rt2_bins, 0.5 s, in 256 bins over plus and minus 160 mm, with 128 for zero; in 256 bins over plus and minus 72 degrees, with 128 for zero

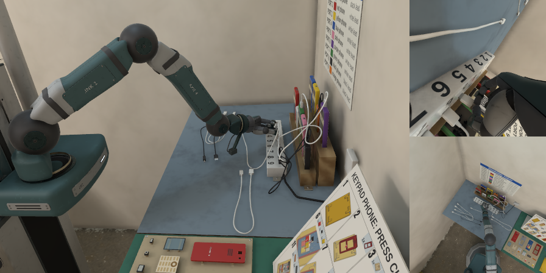R 679 376 75, 97 -7 -22, 4 99 -13, 0, tips 19 38 105, 22 52 107, 6 43 70. Base. Camera 610 -655 606, -17 87 -46, 99 13 -11

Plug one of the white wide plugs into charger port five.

0 128 127 127 128 128 128 255 129 136 123 130 122 123 128 128 124 128 128 128
